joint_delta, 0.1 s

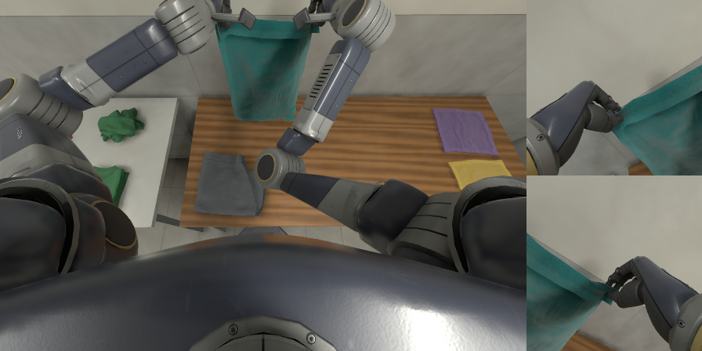R joints -42 56 50 99 -14 -66 -29, 651 -137 1328, 57 8 -82, 82 4 57, 1, tips 13 39 124, 26 53 125, 4 56 128, -13 50 123, -28 49 109. L joints 36 82 -79 98 21 -62 69, 650 97 1327, 57 -9 -82, -82 4 -57, 1, tips 18 -37 125, 23 -54 127, 5 -53 125, -13 -47 122, -27 -49 109. Torso joints 799. Base. Head 0 69. Camera 91 1 1634, 36 0 -93, 0 -100 0

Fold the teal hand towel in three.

R497488507502510508497499t506532484i494484493m501485493r501498499l500500500 L501490493500487505505499t501466483i496523490m500508495r500499500l500499500 T525 B500500500 E500499
